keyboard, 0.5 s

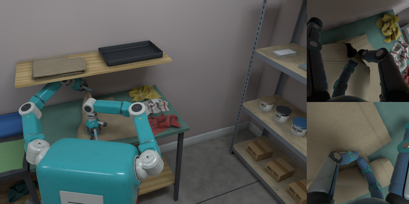R -358 1043 1218, -1 100 0, -93 -1 -37, 1, tips 0 -8 122, 92 0 112, 0 7 121, -93 0 111. L -464 907 1564, 54 61 58, 41 -79 46, 0, tips 0 8 121, 75 0 122, 0 -5 119, -75 0 122. Base. Camera 1858, 0 55 83, 100 0 0

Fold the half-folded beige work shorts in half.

R> a6 s2 z23 thumb 0 -8 1 index 2 0 -2 middle 0 8 0
